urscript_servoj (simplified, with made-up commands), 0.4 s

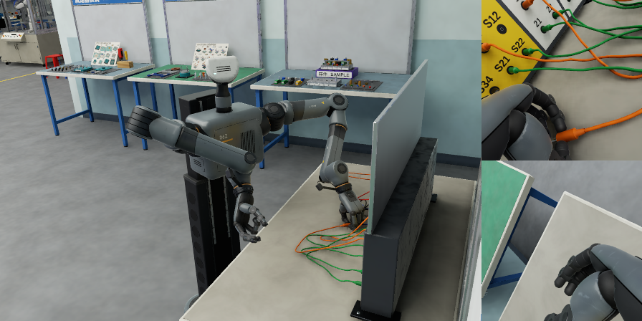R joints 123 78 -125 128 -125 65 61, 546 -242 204, 97 5 -23, -17 -55 -82, 36, tips 17 21 124, 26 73 125, 6 73 124, -13 40 67. L joints 60 86 -99 126 18 -38 85, 505 237 -1, 0 1 -100, -99 17 0, 2, tips 17 -32 107, 25 -57 108, 6 -43 74, -13 -40 66. Torso joints 659. Base. Camera 1465 -947 921, -75 54 -39, 60 80 -6
right: servoj([2.1487, 1.3624, -2.1813, 2.2351, -2.1744, 1.1401, 1.0618])
right: rq_move(160)
right: set_thumb([0.017, 0.021, 0.124])
right: set_index([0.026, 0.073, 0.125])
right: set_middle([0.006, 0.073, 0.124])
right: set_ring([-0.013, 0.040, 0.067])
left: servoj([1.0436, 1.5024, -1.7223, 2.2008, 0.3119, -0.6692, 1.4912])
left: rq_move(250)
left: set_thumb([0.017, -0.032, 0.107])
left: set_index([0.025, -0.057, 0.108])
left: set_middle([0.006, -0.043, 0.074])
left: set_ring([-0.013, -0.040, 0.066])
set_torso([0.659])
set_base([0.000, 0.000, 0.0000])

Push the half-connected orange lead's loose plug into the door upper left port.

right: servoj([2.1441, 1.3464, -2.1723, 2.2381, -2.1732, 1.1466, 1.0753])
right: set_index([0.025, 0.074, 0.125])
right: set_middle([0.006, 0.074, 0.125])
right: set_ring([-0.013, 0.040, 0.068])
left: servoj([1.0459, 1.5062, -1.7241, 2.2051, 0.3190, -0.6708, 1.4858])
left: rq_move(255)
left: set_thumb([0.018, -0.039, 0.104])
left: set_index([0.024, -0.050, 0.104])
left: set_middle([0.006, -0.043, 0.071])
left: set_ring([-0.013, -0.040, 0.063])
set_base([0.000, 0.000, 0.0001])
